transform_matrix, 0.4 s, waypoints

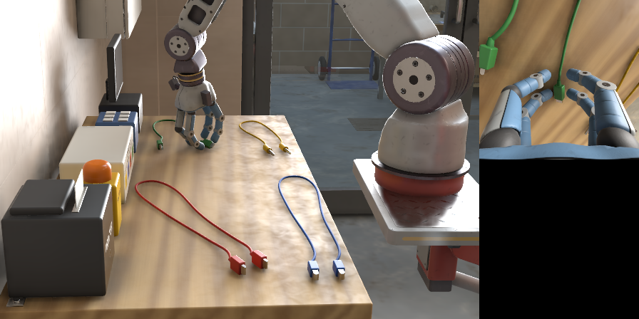R 700 -402 19, -14 -19 -97, -74 -63 23, 23, tips 18 -20 147, 18 19 146, -18 20 146, -18 -20 146. Base. Camera 651 1255 536, -2 -95 -32, -100 2 1
matrix: 0.654 -0.743 -0.140 0.700 -0.754 -0.628 -0.190 -0.402 0.054 0.230 -0.972 0.019; gripper: 0.023; thumb: 0.018 -0.020 0.147; index: 0.018 0.019 0.146; middle: -0.018 0.020 0.146; ring: -0.018 -0.020 0.146
base: 0.000 0.000 0.000

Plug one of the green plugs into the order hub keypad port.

matrix: 0.656 -0.730 -0.194 0.701 -0.753 -0.615 -0.233 -0.402 0.051 0.299 -0.953 0.013; gripper: 0.011; thumb: 0.018 -0.012 0.145; index: 0.018 0.012 0.145; middle: -0.018 0.012 0.145; ring: -0.018 -0.013 0.145
